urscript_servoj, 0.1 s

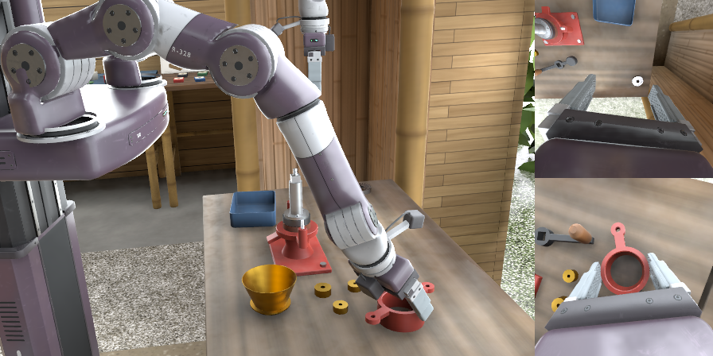R joints 8 72 25 59 90 26 46, 597 -168 37, 42 38 -82, 66 -75 -1, 80. L joints 18 16 32 83 0 49 -18, 454 320 318, 0 0 -100, 0 100 0, 94. Torso joints 837. Base. Camera 453 -956 552, -9 93 -35, 100 8 -5
servoj([0.1447, 1.2547, 0.4402, 1.0299, 1.5764, 0.4521, 0.7981]) # right
rq_move(39) # right
servoj([0.3190, 0.2838, 0.5528, 1.4456, -0.0068, 0.8600, -0.3148]) # left
rq_move(0) # left
set_torso([0.837])
set_base([0.000, 0.000, 0.0000])

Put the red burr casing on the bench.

servoj([0.1436, 1.2565, 0.4402, 1.0288, 1.5764, 0.4512, 0.7983]) # right
rq_move(69) # right
servoj([0.3186, 0.2843, 0.5521, 1.4447, -0.0071, 0.8610, -0.3143]) # left
set_base([0.000, 0.000, -0.0001])
